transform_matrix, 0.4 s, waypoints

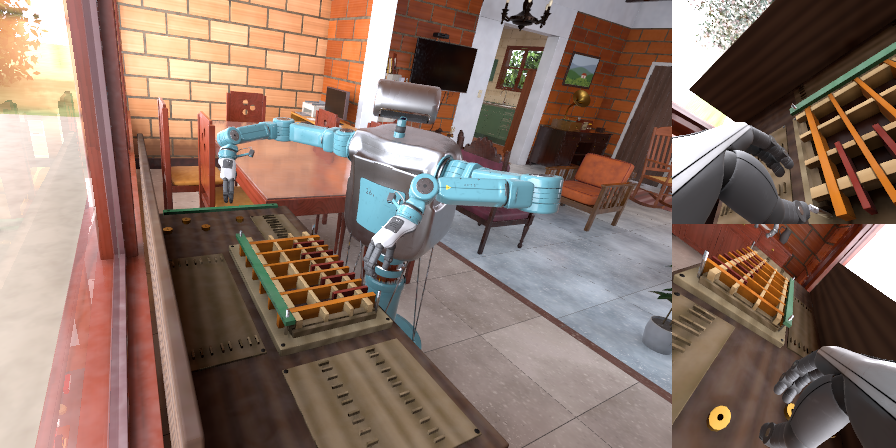R 499 -427 82, 0 0 -100, 63 77 0, 35, tips 15 22 124, 24 72 125, 7 72 125. L 528 269 132, 0 -1 -100, -100 0 0, 41, tips 15 -19 125, 24 -74 125, 7 -75 125. Base. Camera 1230 682 586, -71 -58 -40, -67 73 13
right matrix: -0.774 0.633 0.001 0.499 0.633 0.774 -0.001 -0.427 -0.001 0.000 -1.000 0.082; gripper: 0.035; thumb: 0.015 0.022 0.124; index: 0.024 0.072 0.125; middle: 0.007 0.072 0.125
left matrix: -0.004 -1.000 0.001 0.528 -1.000 0.004 -0.008 0.269 0.008 -0.001 -1.000 0.132; gripper: 0.041; thumb: 0.015 -0.019 0.125; index: 0.024 -0.074 0.125; middle: 0.007 -0.075 0.125
base: 0.000 0.000 0.000

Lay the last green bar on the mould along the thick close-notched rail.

right matrix: -0.936 0.351 0.003 0.450 0.351 0.936 -0.004 -0.540 -0.004 -0.003 -1.000 0.044; thumb: 0.015 0.021 0.124
left gripper: 0.042
